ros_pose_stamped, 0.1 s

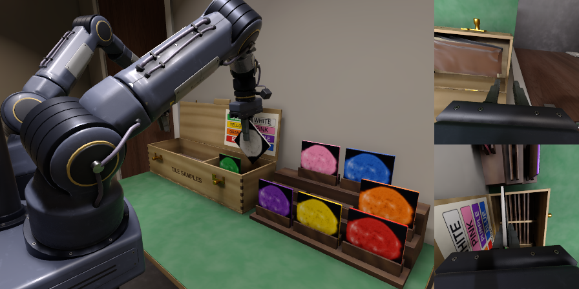R 613 -57 212, 9 0 -100, -100 0 -9, 7. L 585 414 187, 21 0 -98, 0 100 0, 28. Base. Camera -38 -610 412, 66 71 -25, 73 -68 -3
right_pose: {position: {x: 0.6127, y: -0.0570, z: 0.2120}, orientation: {x: -0.706, y: 0.707, z: -0.032, w: 0.030}}
right_gripper: {position: 0.0068}
left_pose: {position: {x: 0.5850, y: 0.4136, z: 0.1874}, orientation: {x: -0.001, y: 0.995, z: 0.002, w: 0.104}}
left_gripper: {position: 0.0280}
base: {forward: 0.0000, left: 0.0000, turn_left: 0.000}

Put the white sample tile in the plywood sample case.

right_pose: {position: {x: 0.6110, y: -0.0578, z: 0.2122}, orientation: {x: -0.705, y: 0.708, z: -0.019, w: 0.040}}
right_gripper: {position: 0.0049}
left_pose: {position: {x: 0.5849, y: 0.4136, z: 0.1875}, orientation: {x: -0.001, y: 0.995, z: 0.002, w: 0.104}}
base: {forward: 0.0000, left: -0.0001, turn_left: 0.000}
